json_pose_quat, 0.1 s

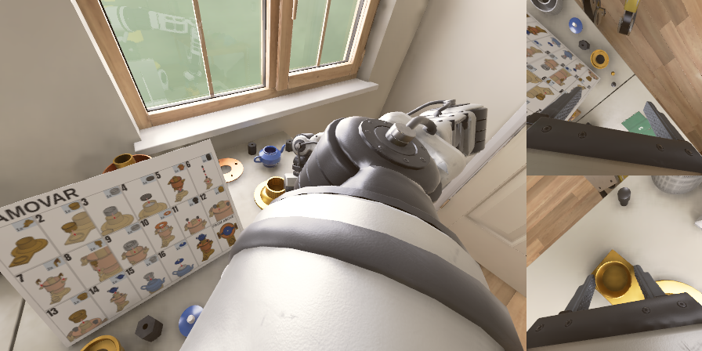R 112 -446 33, -20 44 -88, 91 42 0, 68. L 390 103 320, 0 0 -100, 0 100 0, 110. Base. Head -66 43. Camera 74 -75 526, 30 -66 -69, -91 -41 0
{"right": {"position": [0.112, -0.446, 0.033], "rotation": [0.209, -0.520, -0.818, -0.134], "gripper": 0.068}, "left": {"position": [0.390, 0.103, 0.320], "rotation": [0.000, 0.000, 1.000, 0.000], "gripper": 0.110}, "base": [0.000, 0.000, 0.000], "head": [-1.143, 0.758]}

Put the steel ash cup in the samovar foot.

{"right": {"position": [0.112, -0.448, 0.053], "rotation": [0.205, -0.520, -0.819, -0.131]}}
